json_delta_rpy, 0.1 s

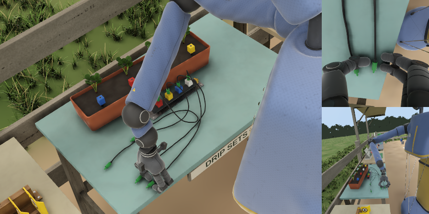R 566 28 2, 1 2 -100, -99 17 0, 24, tips 0 -24 159, 15 23 160, -15 23 160. Base. Camera -219 844 1622, 44 -52 -73, -82 -56 -10

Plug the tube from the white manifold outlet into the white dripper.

{}
